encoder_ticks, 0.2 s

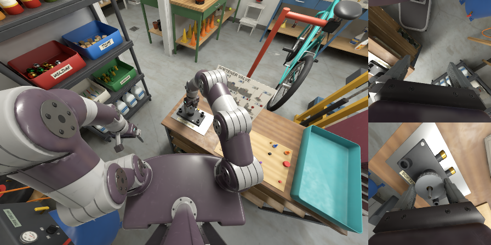R joints -15 56 16 70 0 38 164, 530 -66 109, -1 0 -100, 50 -87 0, 71. L joints 19 -19 31 137 0 30 -19, 236 248 280, 0 0 -100, 0 100 0, 94. Torso joints 849. Base. Camera 7 -2 857, 48 -1 -88, -3 -100 0
1882,2684,2235,2846,2052,2477,3918,71,2261,1833,2406,3607,2049,2395,1834,94,849,0,0,2048

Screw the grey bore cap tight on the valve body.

1882,2685,2234,2845,2052,2479,3918,80,2261,1832,2406,3607,2049,2395,1834,94,849,0,0,2048
